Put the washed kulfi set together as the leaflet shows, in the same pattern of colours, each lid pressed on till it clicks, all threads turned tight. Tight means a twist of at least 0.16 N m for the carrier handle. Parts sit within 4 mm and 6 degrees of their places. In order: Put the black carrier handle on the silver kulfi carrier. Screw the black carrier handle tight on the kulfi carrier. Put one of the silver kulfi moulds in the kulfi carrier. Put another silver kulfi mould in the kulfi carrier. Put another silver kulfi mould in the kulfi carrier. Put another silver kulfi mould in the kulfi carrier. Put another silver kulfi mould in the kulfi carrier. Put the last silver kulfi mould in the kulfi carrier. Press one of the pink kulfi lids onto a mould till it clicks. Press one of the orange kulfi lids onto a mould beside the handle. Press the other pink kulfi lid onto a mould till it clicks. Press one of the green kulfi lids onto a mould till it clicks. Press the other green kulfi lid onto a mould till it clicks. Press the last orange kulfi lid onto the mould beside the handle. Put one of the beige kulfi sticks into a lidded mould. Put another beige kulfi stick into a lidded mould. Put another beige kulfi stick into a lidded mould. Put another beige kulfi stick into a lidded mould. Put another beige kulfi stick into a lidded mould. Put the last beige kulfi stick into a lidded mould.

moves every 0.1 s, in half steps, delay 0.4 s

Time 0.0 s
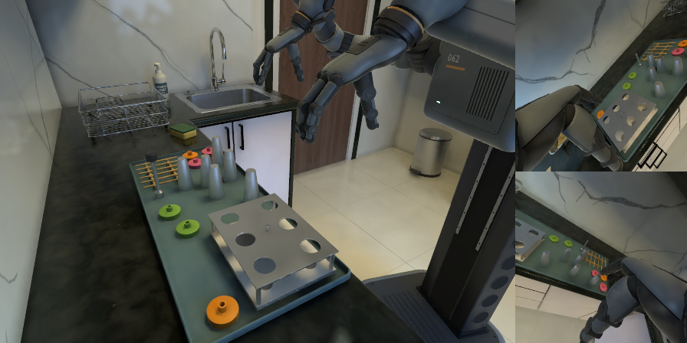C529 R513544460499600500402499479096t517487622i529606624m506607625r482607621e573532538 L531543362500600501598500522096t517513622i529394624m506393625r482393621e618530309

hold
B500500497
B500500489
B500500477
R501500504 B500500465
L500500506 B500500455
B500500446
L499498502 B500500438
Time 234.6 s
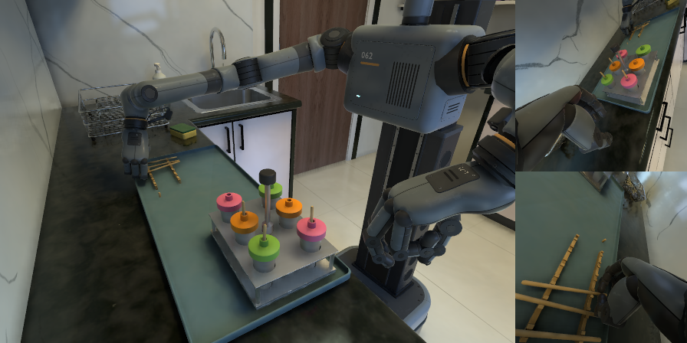C529 R412607437480597517518521404000t517537607i524553608m506544571r487540563e488547498 L546571319500600501599500490030t516477624i526430624m506430624r487460566e651506347

R525442485491498511500e501488562
R549436469487498518500e507490583
R569438459482496524500e513494588
R581438450479494527500
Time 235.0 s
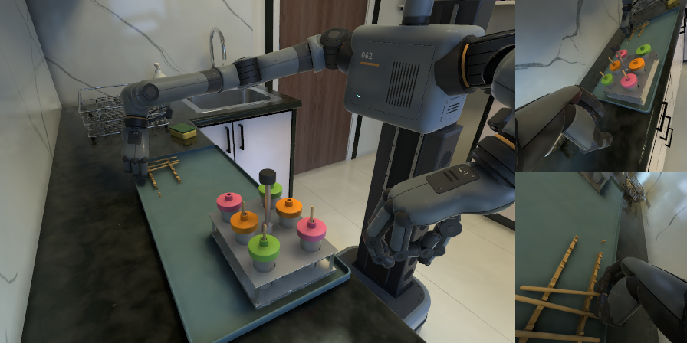C529 R412605436479596516518520404000t517537607i524552608m506544568r487540559e488547499 L546571319500600501599500490030t516477624i526430624m506430624r487460566e651506347

R587440442477494529500
R589442439477494529500
R590446439477494529500
R592448438477494529500
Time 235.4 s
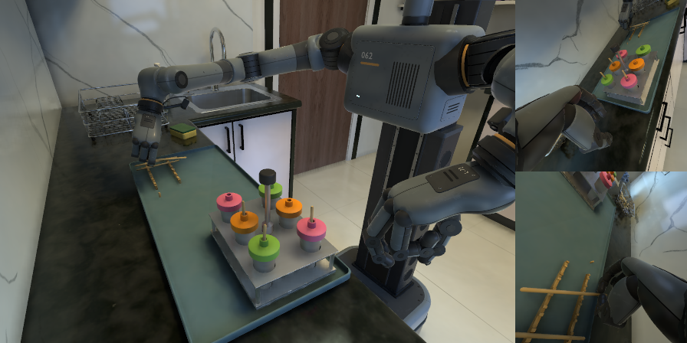C529 R423591429463593505517512402000t517538607i524552608m506544566r487541559e489545515 L546571319500600501599500490030t516477624i526430624m506430624r487460566e651506347

R590450439477494529500
R590450437477494529500
R589452435477496529500
R589454435477496529500
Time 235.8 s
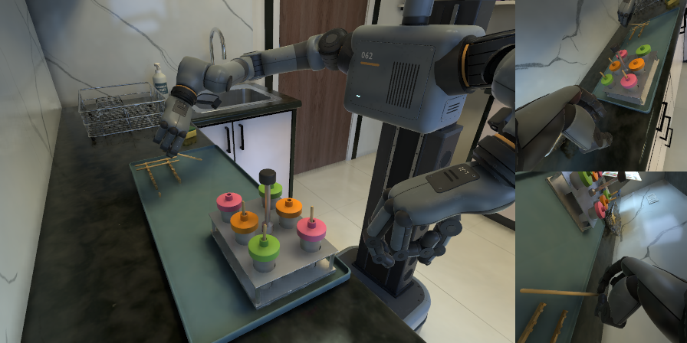C529 R441578415443582489520501402000t517538607i524552608m506544566r487541559e493545526 L546571319500600501599500490030t516477624i526430624m506430624r487460566e651506347

R589456435478494531500
R589456435476494532500
R589458435476496532500
R591462434478496531500
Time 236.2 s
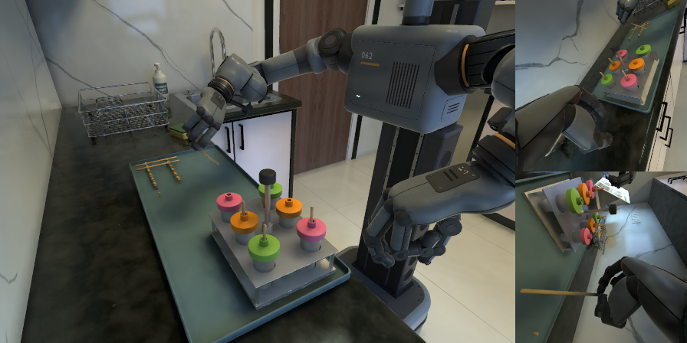C529 R460567401428564474524489404000t517538607i524552608m506544566r487541559e495554523 L546571319500600501599500490030t516477624i526430624m506430624r487460566e651506347

R591464434478496531500
R591464432478496531500
R590468430478496531500e529532421
R590476430478494531500e530524423
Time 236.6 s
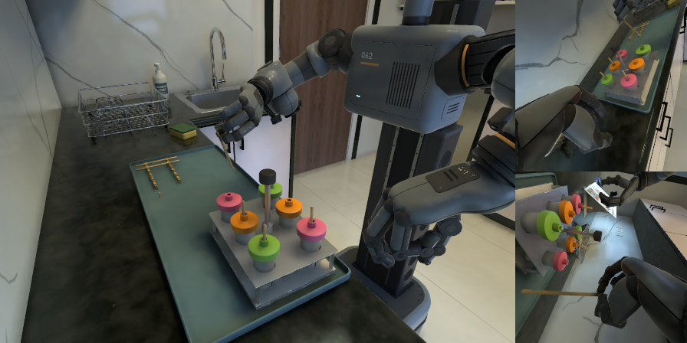C529 R480557386417541462532479407000t517538607i524552609m506544566r487541559e498567511 L546571319500600501599500490030t516477624i526430624m506430624r487460566e651506347

R584488438479494529500e531522435
R558508456485496521500e528520461
R535522475491498513500e520514484
R514516490495498506500
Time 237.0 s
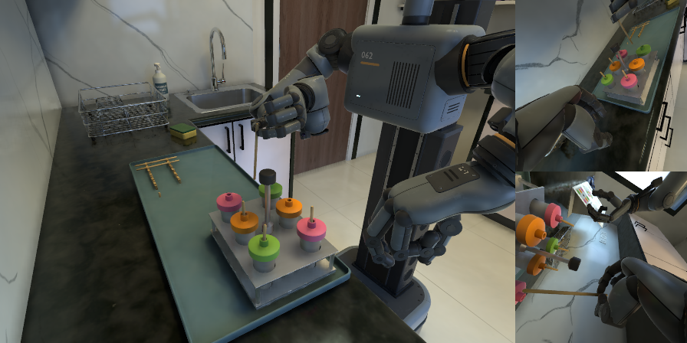C529 R499548371412514455540473412000t517538607i524552609m506544566r487541559e504576493 L546571319500600501599500490030t516477624i526430624m506430624r487460566e651506347

hold
R498500501t502503499i500496498m500501499r500501499
hold
R501500502499500496500
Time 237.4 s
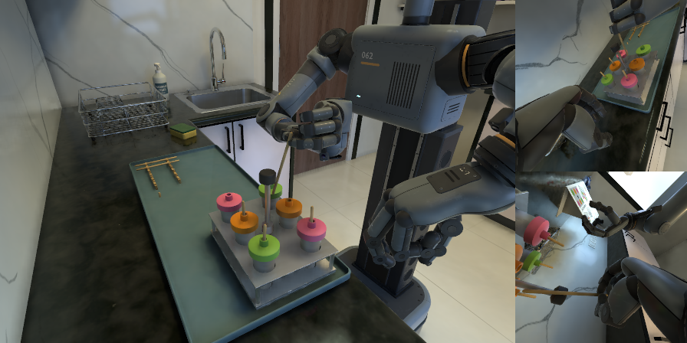C529 R511550362412497453546471416000t517538607i524552609m506544566r487541559e510581484 L546571319500600501599500490030t516477624i526430624m506430624r487460566e651506347

R502500508496500485500
R502500514492500473500
R502500514491500469500
R503500512490500474500
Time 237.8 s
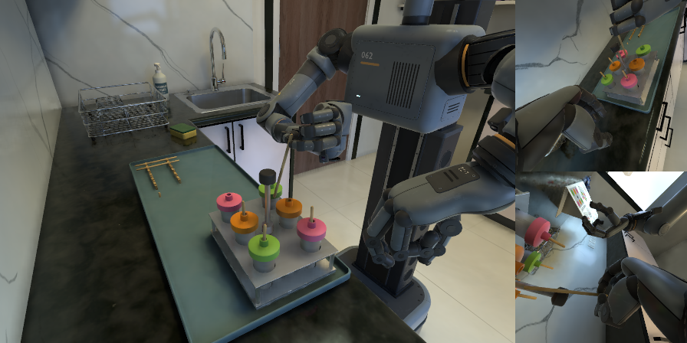C529 R510550362412497452546470416000t517538607i524552609m506545565r487542558e510581484 L546571319500600501599500490030t516477624i526430624m506430624r487460566e651506347

hold
hold
hold
R499500504
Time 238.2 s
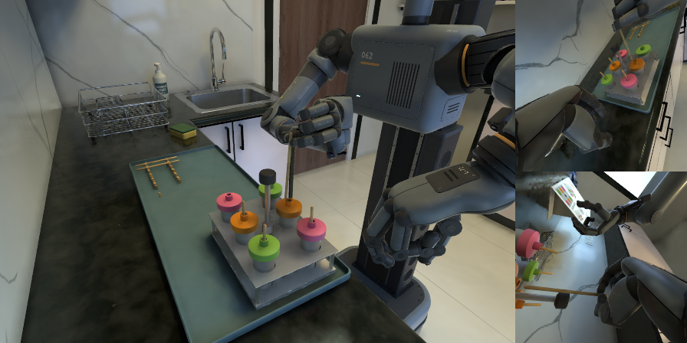C529 R511551364413511452539457419000t517538607i524552609m506545565r487542558e513584484 L546571319500600501599500490030t516477624i526430624m506430624r487460566e651506347

R498500507
R498502507
R499504502
R500506500
R500510500
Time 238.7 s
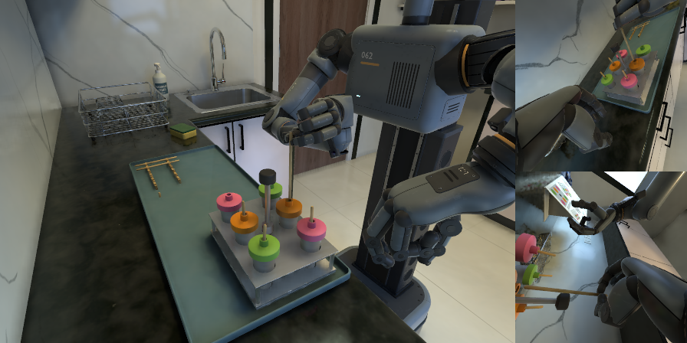C529 R511551365413513452538455419000t517538607i524552609m506545565r487542558e514585485 L546571319500600501599500490030t516477624i526430624m506430624r487460566e651506347

R500512500
R500510500
R500506500
hold
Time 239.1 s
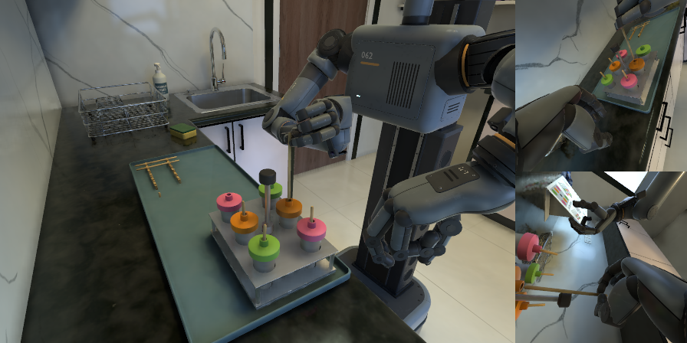C529 R511552366413513452538455419000t517538607i524552609m506545565r487542558e514586486 L546571319500600501599500490030t516477624i526430624m506430624r487460566e651506347

hold
hold
R503522497504500501500
R504546493507500504500
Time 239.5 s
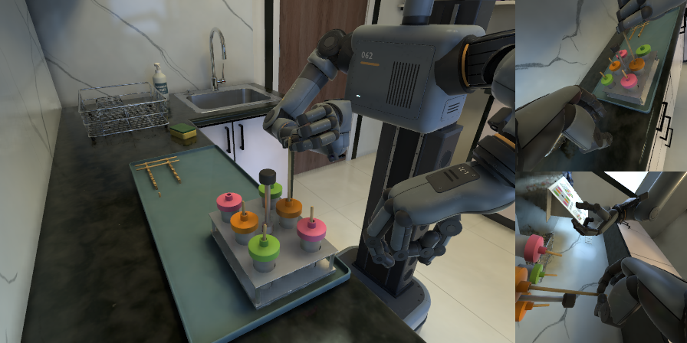C529 R511554366413513452538455419000t517538607i524552609m506545565r487542558e515586487 L546571319500600501599500490030t516477624i526430624m506430624r487460566e651506347

R502558493e505508511
R501564498e506510515
R500564500e509510516
R500560500
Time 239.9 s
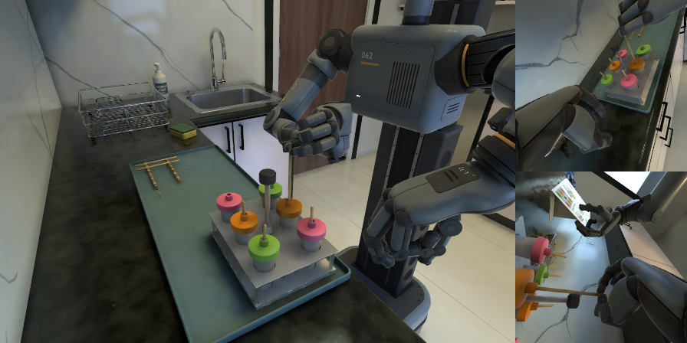C529 R511557365413513452538457418000t517538607i524552609m506545565r487542558e515587487 L546571319500600501599500490030t516477624i526430624m506430624r487460566e651506347

R500546500502500499500
R500530500
R500514500
hold
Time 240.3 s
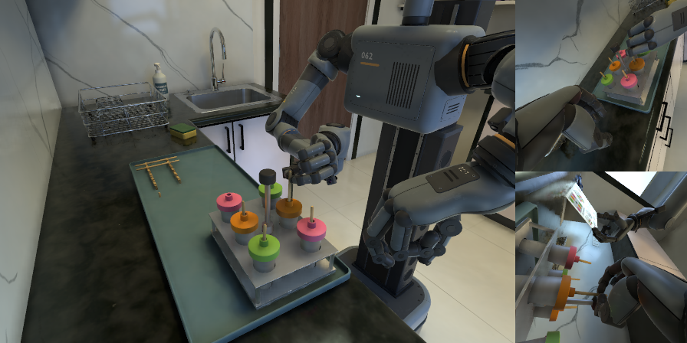C529 R511571365413513452539458418000t517538607i524552609m506545565r487542558e517589490 L546571319500600501599500490030t516477624i526430624m506430624r487460566e651506347

hold
hold
hold
R500502500t501501500i500498499
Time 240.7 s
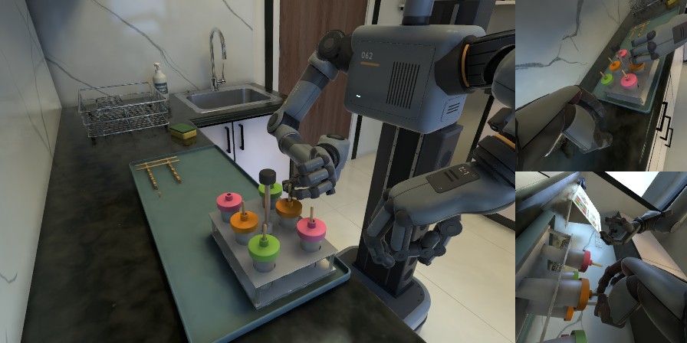C529 R512576365413513453539459418000t517538607i524552609m506545565r487542558e518590491 L546571319500600501599500490030t516477624i526430624m506430624r487460566e651506347

Rt499500500i500499500
Rt500499500i500501500
Rt500498500i500502500
Rt500497500i500503500
R500494500t500497500i500503500
R499470502499500498500t500495500i500507500m500499504r500499504
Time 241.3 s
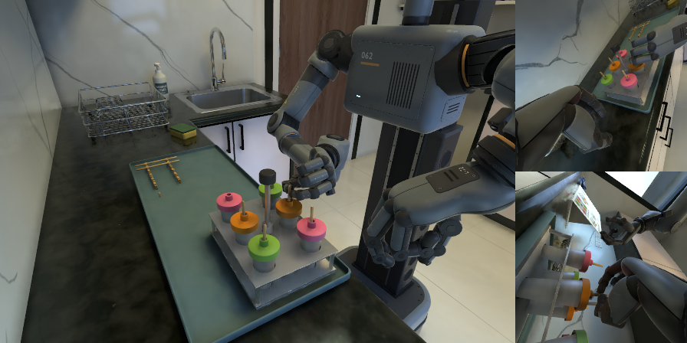C529 R512577365413513453539459418000t517537607i524552609m506545565r487542558e518590491 L546571319500600501599500490030t516477624i526430624m506430624r487460566e651506347

R492448509503500495500t501497500m500499507r500498506
R459446531511500487500t500498500m500499507r500498506e472482518
R427460557519502480500m500500506r500499505e453468545
R410480570522502475500e446458566
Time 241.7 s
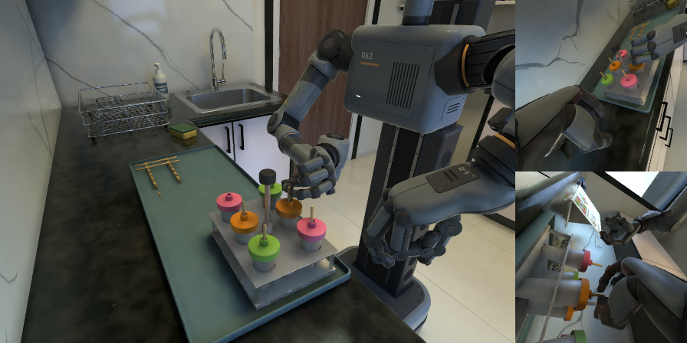C529 R511575365413513453539459417000t517534607i525555609m506545565r487542558e518590491 L546571319500600501599500490030t516477624i526430624m506430624r487460566e651506347

R405498573521500473500r500500502
R406510571523500472500m500500501
R406516571524502474500r500500501
R403518569524502474500
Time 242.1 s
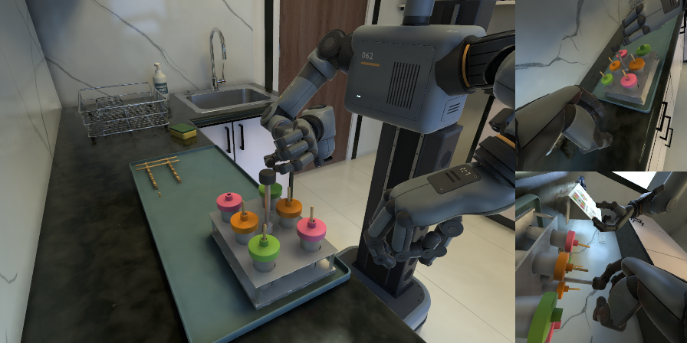C529 R503566371415525454535462414003t517532607i525560609m506544572r487540564e513586496 L546571319500600501599500490030t516477624i526430624m506430624r487460566e651506347

R403524569523502472500
R405526569523502472500
R403528569523502472500
R403528569523502472500
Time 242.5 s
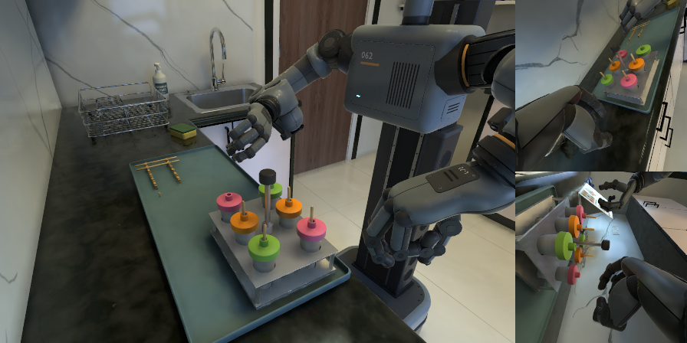C529 R480569389423551462527472408004t517532607i525560609m506544575r487540566e502574513 L546571319500600501599500490030t516477624i526430624m506430624r487460566e651506347

R405530567523502472500
R405532567523502472500
R403534568523502472500
R403536568521502473500
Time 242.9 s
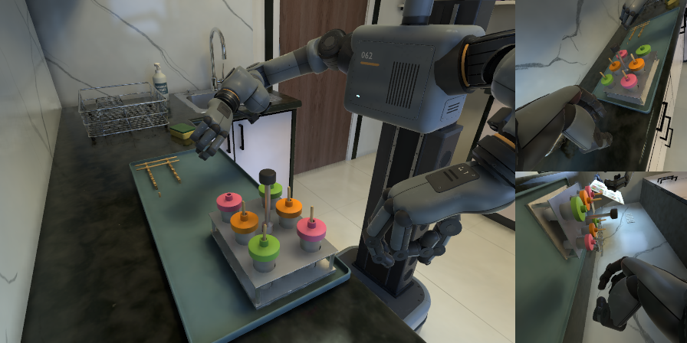C529 R459575405435571474521484404004t517532607i525560609m506544575r487540567e497555527 L546571319500600501599500490030t516477624i526430624m506430624r487460566e651506347

R407538566521502473500
R407540566523502472500
R410542561523502472500
R417542557522502475500
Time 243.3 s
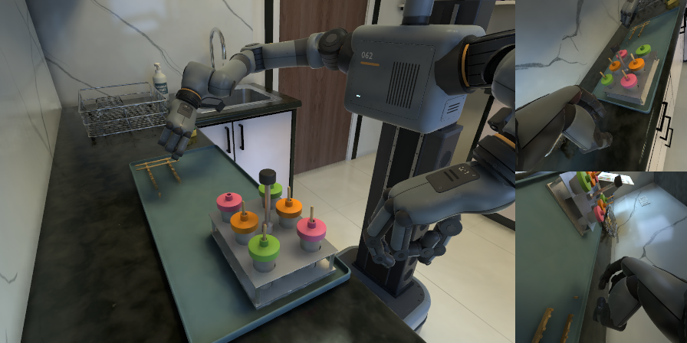C529 R439583421450586488518496402004t517532607i525560609m506544575r487540567e494539531 L546571319500600501599500490030t516477624i526430624m506430624r487460566e651506347

R420542554521500479500
R437540543518500482500
R456540529513502488500
R476530517508502493500
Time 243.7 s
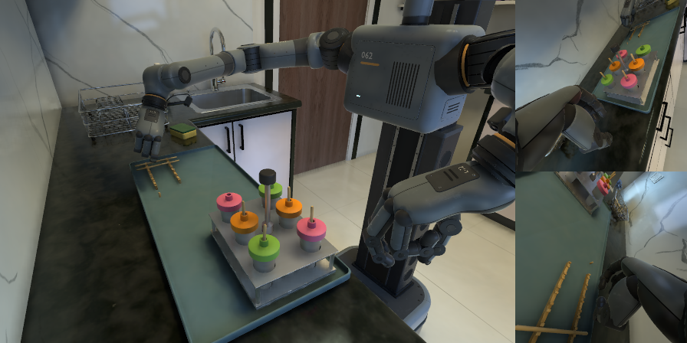C529 R420592435469595503517508402004t517532607i525560609m506544575r487540567e490538522 L546571319500600501599500490030t516477624i526430624m506430624r487460566e651506347

hold
hold
hold
hold
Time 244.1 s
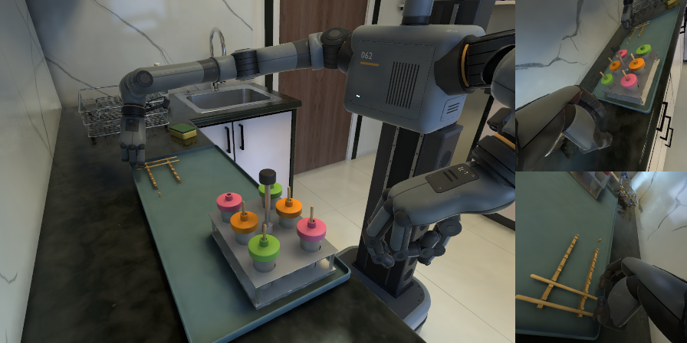C529 R408601444482597513519516403004t517532607i525560609m506544575r487540567e487541503 L546571319500600501599500490030t516477624i526430624m506430624r487460566e651506347

hold
R501514498
R503524495
R503526495
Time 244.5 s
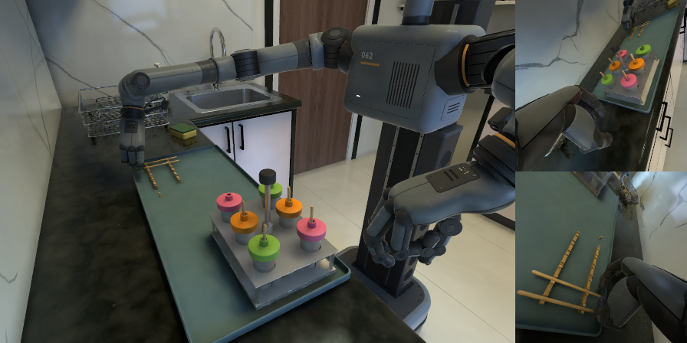C529 R408601444482597514519517403004t517532607i525560609m506544575r487540567e487541500 L546571319500600501599500490030t516477624i526430624m506430624r487460566e651506347

R499518498501502502500
hold
R500502500500500500500
hold
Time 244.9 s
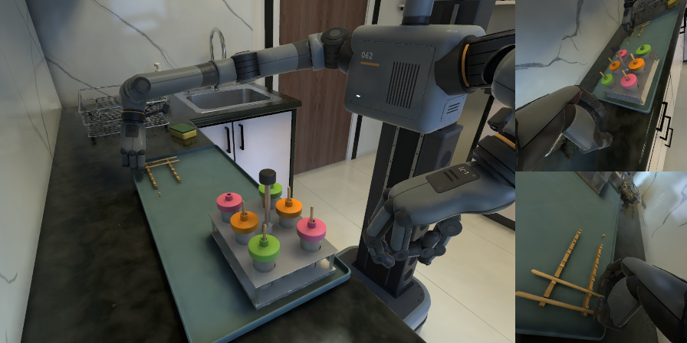C529 R408605444482597514519517403004t517532607i525560609m506544575r487540567e487542499 L546571319500600501599500490030t516477624i526430624m506430624r487460566e651506347

hold
Rt501503500i500497500
Rt500505500i499495500
hold
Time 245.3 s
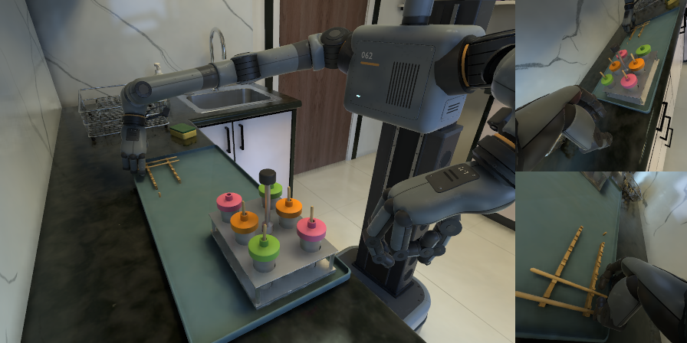C529 R408607444481597514518518403004t517532607i525560609m506544575r487540567e487543499 L546571319500600501599500490030t516477624i526430624m506430624r487460566e651506347

Rt500504500i500495500
Rt500503500i499495500
Rt500498500i500497500
Rt501500499i500499499m500500499r500500499
Rt501502498i500499497m500500497r500500497
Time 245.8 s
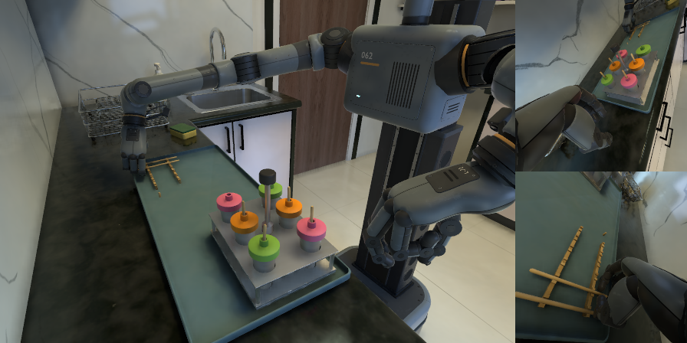C529 R408607444481597514518518403000t517536608i525556609m506544575r487540567e487543498 L546571319500600501599500490030t516477624i526430624m506430624r487460566e651506347

Rt501505498i500497498
Rm500500497r500500497
Rm500500497r500500497
R502494499m500500497r500500497
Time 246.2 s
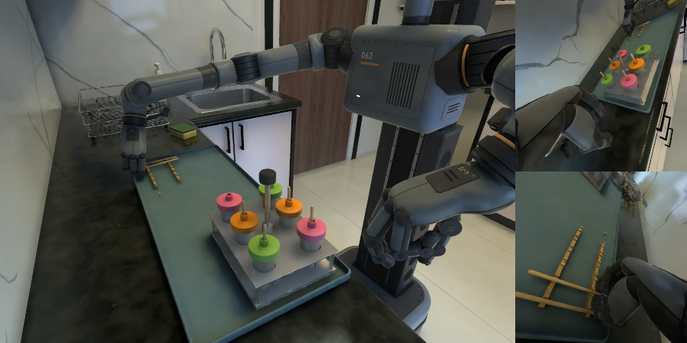C529 R408607444481597514518518403000t517535608i524553609m506544575r487540567e487543499 L546571319500600501599500490030t516477624i526430624m506430624r487460566e651506347

R510472493495496504500m500500497r500500497
R520448484485490506500m500500497
R544434464474482512500i500497498m500500497r500501498e507486581
R567428445464476519500
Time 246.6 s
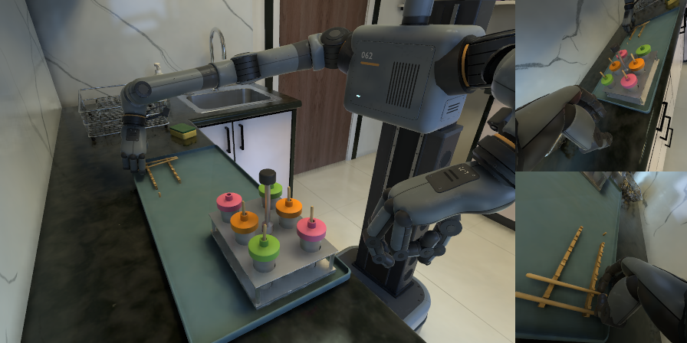C529 R408607444481597514518518403000t517537607i524553609m506544571r487540563e487543498 L546571319500600501599500490030t516477624i526430624m506430624r487460566e651506347

R581430435458472520500
R582434431456472521500m500501499r500501499
R581438427456472521500
R581440427456470521500e515516531
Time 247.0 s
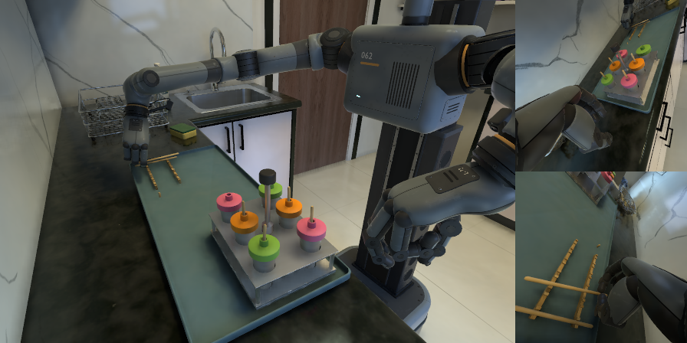C529 R413597439475597503524509403000t517537607i524553609m506544567r487540560e488541510 L546571319500600501599500490030t516477624i526430624m506430624r487460566e651506347

R581442427456470521500e511520518
R580442425456472521500
R580444423456472521500
R578446423456472521500
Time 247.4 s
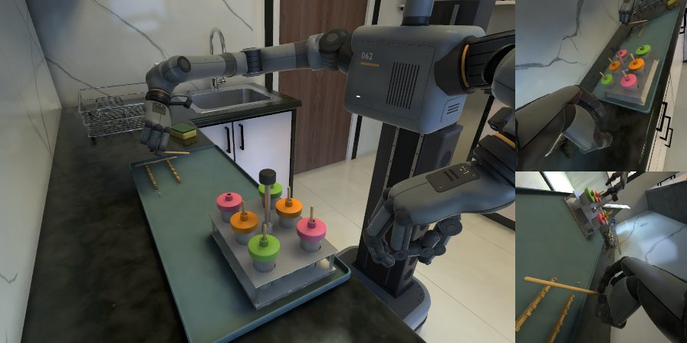C529 R428584425464589472542488410000t517537607i524552608m506544566r487541559e492543525 L546570319500600501599500490030t516477624i526430624m506430624r487460566e651506347

R578448423457472523500
R580448423457470523500e508562450
R578452423458470520500e511560437
R579452421458472520500e515562423
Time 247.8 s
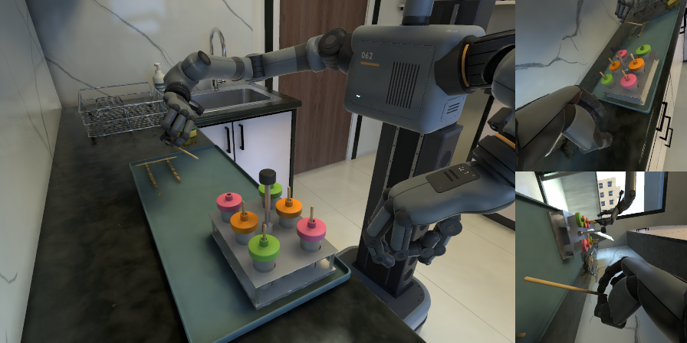C529 R447569405461564434566470431000t517537607i524552608m506545565r487542558e494549526 L546571319500600501599500490030t516477624i526430624m506430624r487460566e651506347

R578456417457472523500e520560411
R575462420459474522500e522550404
R559484437467480516500e523536422
R540504459480486510500e520524448
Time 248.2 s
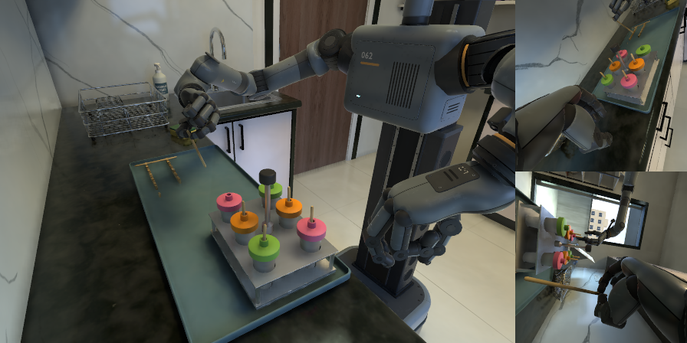C529 R465557387470533411584464459000t517537607i524552608m506545565r487542558e496562516 L546570319500600501599500490030t516477624i526430624m506430624r487460566e651506347

R520506482489492505500
R505502496
hold
hold
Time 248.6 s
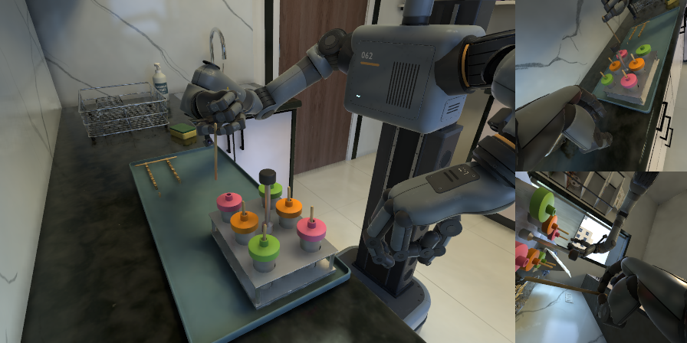C529 R481549370485502401594470485000t517537607i524552608m506545565r487542558e501573497 L546571319500600501599500490030t516477624i526430624m506430624r487460566e651506347

R500506508492500486500
R500512515482500474500
R499510511486500479500
hold
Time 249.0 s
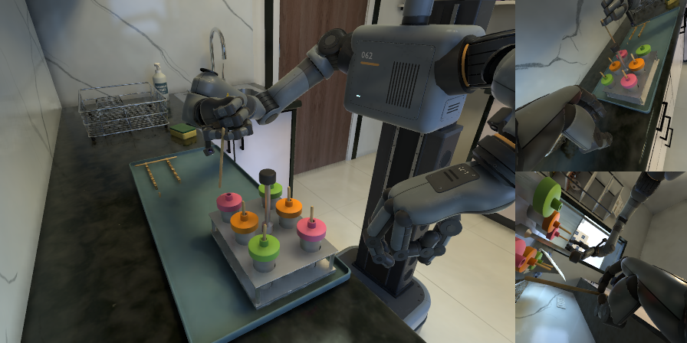C529 R483549367489497401595471490000t517537607i524552608m506545565r487542558e502575494 L546571319500600501599500490030t516477624i526430624m506430624r487460566e651506347

hold
hold
hold
hold
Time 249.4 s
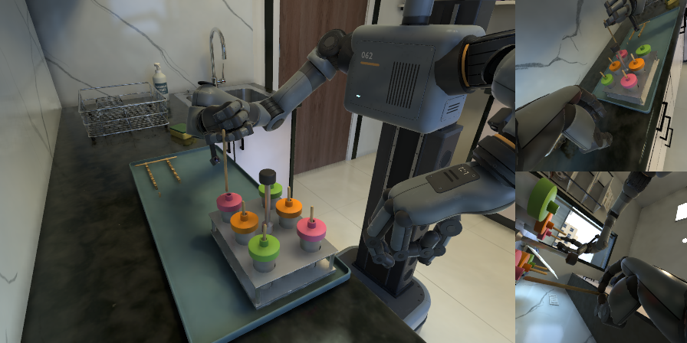C529 R483551369488490401591459493000t517537607i524552608m506545565r487542558e507581493 L546571319500600501599500490030t516477624i526430624m506430624r487460566e651506347

R504498499
R506498498
R504502499
R502504499
R500508500
R500510500
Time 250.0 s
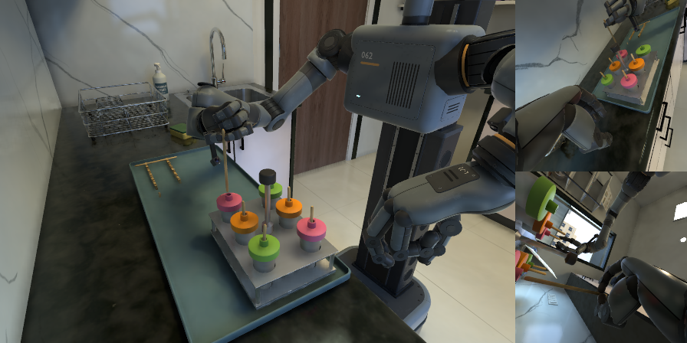C529 R484551369488490401591458493000t517537607i524552608m506545565r487542558e508581493 L546571319500600501599500490030t516477624i526430624m506430624r487460566e651506347

R500510500
R500510500
R498508501
hold
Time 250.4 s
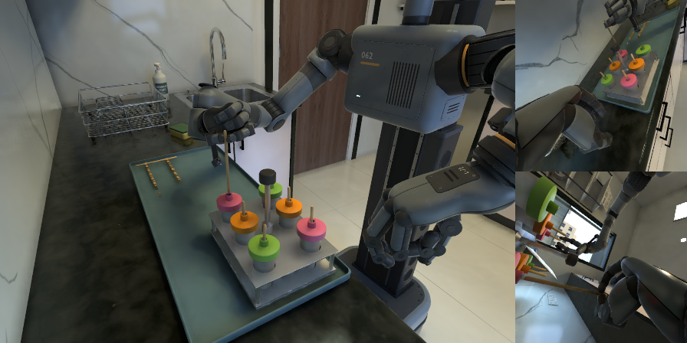C529 R484552369488490401591458493000t517537607i524552608m506545565r487542558e508581493 L546571319500600501599500490030t516477624i526430624m506430624r487460566e651506347

hold
hold
hold
R501520502498500499500
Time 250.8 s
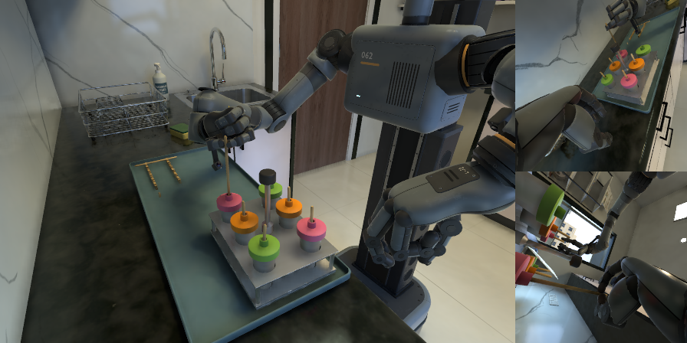C529 R484554369488490401591458493000t517537607i524552608m506545565r487542558e509582493 L546571319500600501599500490030t516477624i526430624m506430624r487460566e651506347

R501544502e515516500
R500558500498500499500e516516499
R498562501e517514495
R500562500e517512493
R500556500e515510494
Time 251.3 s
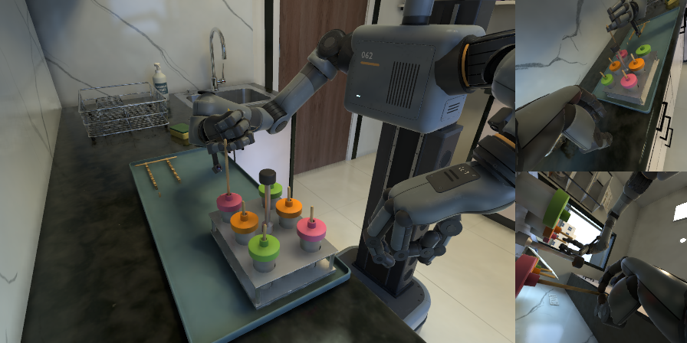C529 R484557369488489401590458493000t517537607i524552608m506545565r487542558e510583492 L546571319500600501599500490030t516477624i526430624m506430624r487460566e651506347

R500544500e511508495
R500528500e507504496
R500512500e502502499
hold
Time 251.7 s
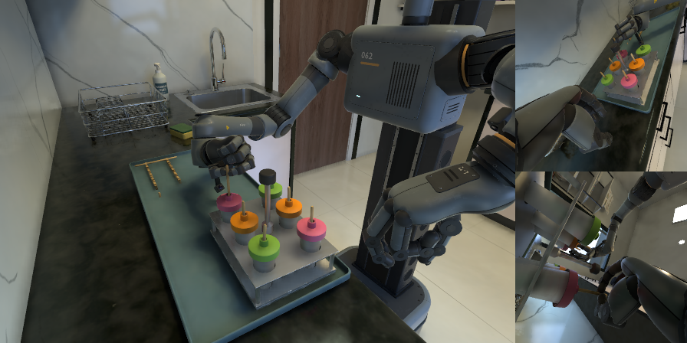C529 R484570369488488401590457494000t517537607i524552608m506545565r487542558e513586492 L546571319500600501599500490030t516477624i526430624m506430624r487460566e651506347

hold
hold
R499502502t500502499i500498499
R499504502t500501500i500499500e511506495
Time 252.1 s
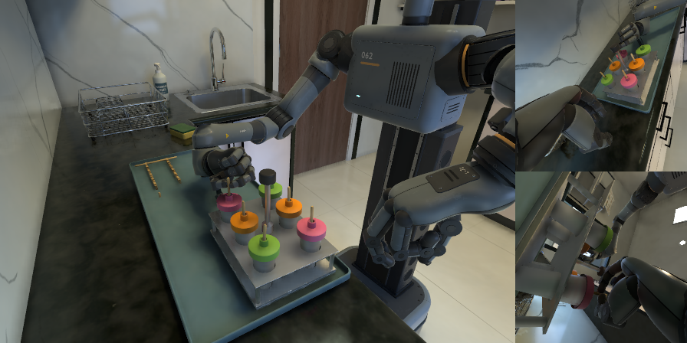C529 R484575369488489401590458494000t517537607i524552608m506545565r487542558e515587491 L546571319500600501599500490030t516477624i526430624m506430624r487460566e651506347

Rt500499500i500501500
Rt500498500
Rt500498500i500502500
R497498503t500497500i500503500
R494476508501502498500t501496500i501506500m500500502r500500501e502504508
